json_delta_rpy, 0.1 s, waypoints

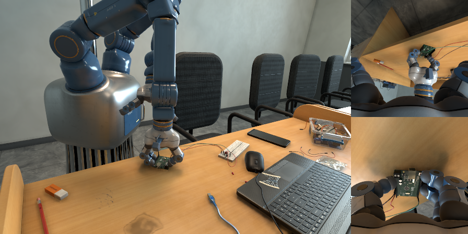R 401 -292 19, 0 0 -100, -100 -1 0, 40, tips 0 -33 108, 15 28 110, -15 31 109. L 321 -190 122, 4 -48 -88, 93 33 -14, 115, tips 0 92 100, 15 -91 103, -15 -91 103. Camera 556 -853 386, -19 92 -35, 97 22 6

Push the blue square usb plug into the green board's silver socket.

{"right": {"position": {"x": 0.9, "y": -0.1, "z": -0.8}, "rotation": {"roll": 0.0, "pitch": 0.2, "yaw": 0.0}, "grip": 0.21, "thumb": {"thumb_x": 0.0, "thumb_y": 5.2, "thumb_z": -1.8}, "index": {"index_x": -0.1, "index_y": 0.1, "index_z": -1.3}, "middle": {"middle_x": 0.0, "middle_y": -3.8, "middle_z": -0.8}}, "left": {"position": {"x": 0.1, "y": 0.2, "z": 0.0}, "rotation": {"roll": -0.1, "pitch": -0.5, "yaw": -0.6}, "thumb": {"thumb_x": 0.0, "thumb_y": 0.2, "thumb_z": -0.2}, "index": {"index_x": 0.0, "index_y": -0.9, "index_z": -0.5}, "middle": {"middle_x": 0.0, "middle_y": -0.9, "middle_z": -0.5}}}
